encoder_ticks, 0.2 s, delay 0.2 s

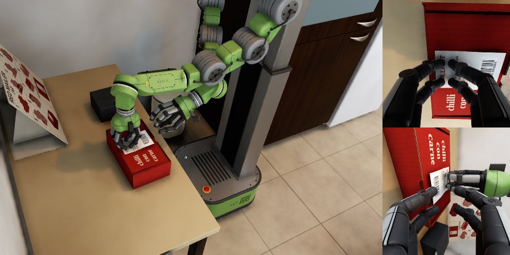R joints -63 2 38 52 -41 -76 97, 512 208 132, 91 4 -41, 41 1 91, 26, tips 18 -21 147, 18 21 147, -18 21 147, -18 -21 147. L joints 2 31 29 39 42 -121 42, 639 215 92, 1 -1 -100, -100 -4 -1, 4, tips 18 10 147, 18 -10 147, -18 -9 146, -18 11 147. Torso joints 787. Base. Camera 943 1052 1062, -40 -59 -70, -87 47 11
1333,2065,2482,2644,1585,1185,3146,26,18,-21,147,18,21,147,-18,21,147,-18,-21,147,2071,2397,2377,2488,2524,676,2522,4,18,10,147,18,-10,147,-18,-9,146,-18,11,147,787,0,0,2048

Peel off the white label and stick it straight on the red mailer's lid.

1338,2015,2503,2686,1583,1185,3133,26,18,-21,147,18,21,147,-18,21,147,-18,-20,147,2072,2398,2377,2482,2531,674,2523,20,18,18,147,18,-22,148,-18,-32,150,-18,23,149,787,0,0,2048
